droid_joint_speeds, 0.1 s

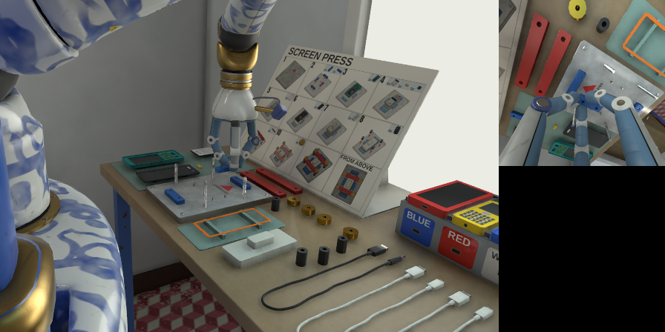R joints -81 -62 -113 103 -66 64 -112, 336 -379 60, 0 -1 -100, -25 97 -1, 12, tips 0 -13 146, 13 7 146, -13 7 146. Torso joints 526. Base. Camera -441 -117 359, 88 -33 -35, -33 -94 6

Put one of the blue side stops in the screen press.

[0.37, 0.14, 0.01, 0.55, -0.12, -0.23, 0.13, 1.00, 0.000, 0.000, 0.000, 0.000, 0.000, 0.000, 0.000, 0.000, 0.000, -0.001, 0.000, 0.000, 0.00]
